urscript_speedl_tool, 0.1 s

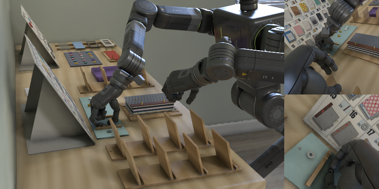R -123 537 1219, 0 100 0, -90 0 -44, 4, tips 18 32 106, 18 58 108, 6 44 72, -10 40 64, -21 39 58. L 112 400 1105, 5 87 49, 91 15 -38, 26, tips 15 -26 124, 24 -67 125, 6 -68 125, -10 -41 66, -21 -39 59. Base. Camera 531, 0 33 94, 100 0 0

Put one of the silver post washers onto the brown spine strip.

speedl(in_tool([0.000, 0.000, -0.012, 0.00, 0.00, 0.00]), a=5) # right
rq_move(254) # right
set_thumb([0.000, 0.000, 0.000]) # right
set_index([0.000, 0.000, 0.000]) # right
set_middle([0.000, 0.001, -0.018]) # right
set_ring([0.000, 0.000, -0.011]) # right
set_little([0.000, 0.010, -0.013]) # right
speedl(in_tool([0.000, 0.000, 0.000, 0.00, 0.00, 0.00]), a=5) # left
rq_move(186) # left
set_thumb([0.000, 0.000, 0.000]) # left
set_index([0.000, 0.000, 0.000]) # left
set_middle([0.000, 0.000, 0.000]) # left
set_ring([0.000, 0.000, 0.000]) # left
set_little([0.000, 0.000, 0.000]) # left
set_base([0.000, 0.000, 0.00])
